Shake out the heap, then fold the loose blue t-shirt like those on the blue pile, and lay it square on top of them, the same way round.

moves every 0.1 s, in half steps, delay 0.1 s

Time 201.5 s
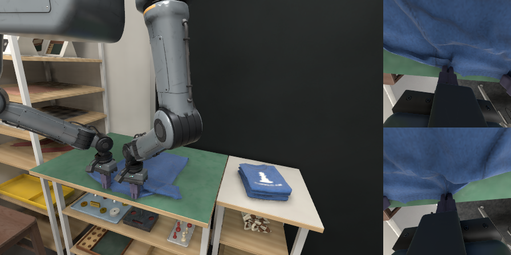C519 R451637415500600500598500480004e496532355 L414636428500600500593500462003e353532384

R495496473500502500500 L489496477
R494496471 L488496474
R494496471 L488496474
R494496475 L490496480
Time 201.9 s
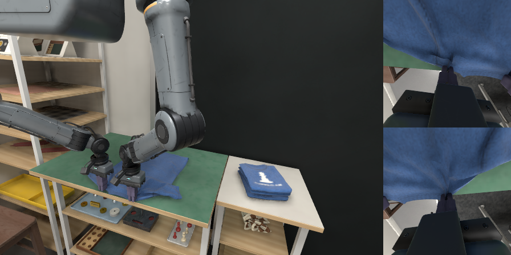C519 R449636409500600500598500479004e497532351 L412636423500600499593500462004e350531381

R498498481 L492498485
R501498489 L494500490
hold
L497500501501500503500
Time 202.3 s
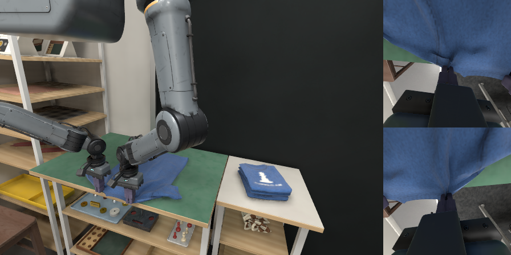C519 R448635405500600500598500479004e499531348 L411635420500600499593499462004e347530379

hold
hold
R501500498501500498526 L498500504500500500526
hold
